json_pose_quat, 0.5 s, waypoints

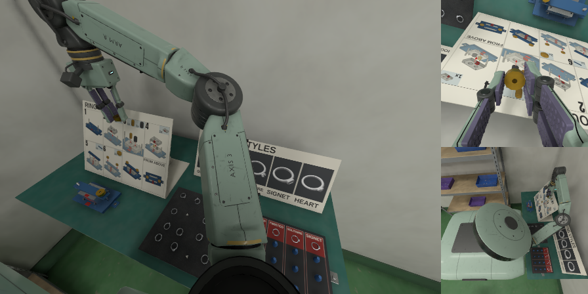R 517 468 1096, 0 0 -100, -25 97 0, 25. Base. Head 20 42. Camera 235 28 1335, 70 25 -67, 34 -94 0
{"arm": {"position": [0.517, 0.468, 1.096], "rotation": [0.000, 0.124, -0.992, 0.001], "gripper": 0.025}, "base": [0.000, 0.000, 0.000], "head": [0.349, 0.731]}

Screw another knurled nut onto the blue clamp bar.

{"arm": {"position": [0.435, 0.556, 1.054], "rotation": [-0.001, 0.463, -0.886, 0.002], "gripper": 0.000}, "head": [0.346, 0.730]}
